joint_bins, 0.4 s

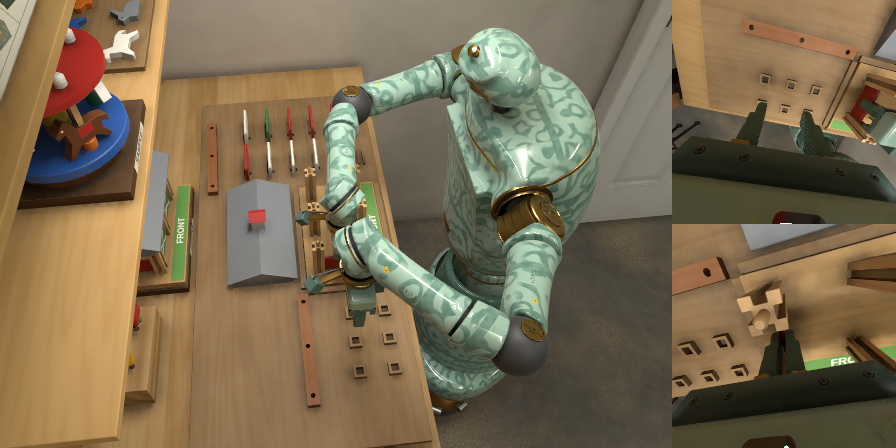R joints 100 -11 -87 73 -129 113 48, 446 132 78, 0 0 -100, 0 -100 0, 7. L joints 136 66 -107 111 150 -123 86, 442 338 205, 1 0 -100, -1 -100 0, 46. Torso joints 260. Base. Camera 540 874 1193, -7 -60 -80, -99 11 0

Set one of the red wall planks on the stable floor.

127 128 127 128 128 127 129 0 128 128 128 128 128 128 128 108 128 128 128 128
